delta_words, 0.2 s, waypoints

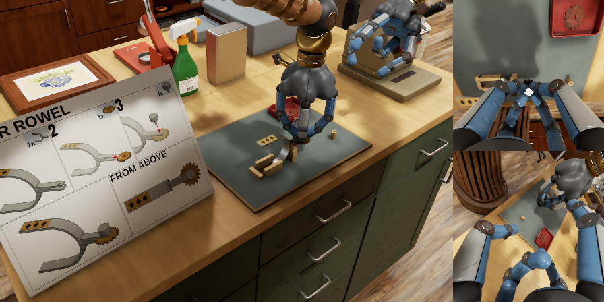R 367 498 989, -54 70 -47, -66 0 75, 65, tips 0 -42 179, 109 0 179, 0 42 179, 26 0 113. L 184 593 831, 1 100 0, 19 0 98, 14, tips 0 16 179, 15 -2 178, -3 -17 178, -18 2 179. Camera 1572, 0 62 78, 100 0 0

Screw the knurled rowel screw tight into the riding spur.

R right 0 open 1t500500500i500500500m500500500r500500501 L up 1 near 1 cw 1 close 14t500501500i500501500m500501500r501500500
